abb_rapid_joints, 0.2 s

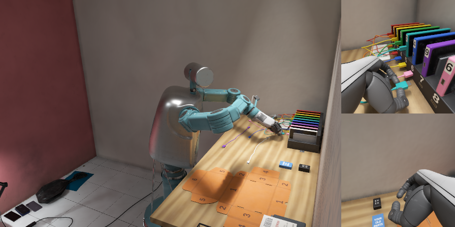R joints 146 62 -114 134 -119 87 -36, 549 -273 218, 54 30 -79, 49 -87 0, 3, tips 18 34 106, 18 60 108, 6 44 74. L joints 101 16 -101 84 -144 85 -25, 707 99 30, 56 -26 -79, -42 -91 0, 4, tips 19 -33 106, 18 -60 107, 7 -44 65. Torso joints 154. Base. Camera 148 -1600 804, -9 94 -34, 100 8 -5
T_ROB_R: MoveAbsJ [146.3,62.1,-113.5,134.3,-119.4,87.2,-35.7], vmax, fine, tool0;
T_ROB_R: g_MoveTo 3.0;
T_ROB_R: Set_thumb [17.8,33.9,106.1];
T_ROB_R: Set_index [18.1,59.9,107.8];
T_ROB_R: Set_middle [6.3,43.8,73.7];
T_ROB_L: MoveAbsJ [101.3,16.5,-101.3,83.5,-144.5,84.7,-24.9], vmax, fine, tool0;
T_ROB_L: g_MoveTo 4.2;
T_ROB_L: Set_thumb [18.6,-32.9,106.1];
T_ROB_L: Set_index [18.4,-60.0,107.4];
T_ROB_L: Set_middle [6.7,-44.1,64.8];
Set_torso [154.3];
Set_base [0.0,0.0,0.0];

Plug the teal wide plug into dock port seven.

T_ROB_R: MoveAbsJ [146.3,62.2,-113.5,134.3,-119.4,87.2,-35.7], vmax, fine, tool0;
T_ROB_R: g_MoveTo 3.3;
T_ROB_R: Set_index [18.5,60.4,107.6];
T_ROB_R: Set_middle [6.4,44.1,73.4];
T_ROB_L: MoveAbsJ [99.8,13.9,-101.7,78.4,-145.3,81.9,-25.6], vmax, fine, tool0;
T_ROB_L: g_MoveTo 0.4;
T_ROB_L: Set_thumb [18.6,-35.9,105.0];
T_ROB_L: Set_index [18.6,-56.9,106.1];
T_ROB_L: Set_middle [6.7,-44.1,64.7];
Set_base [-0.1,0.0,0.0];
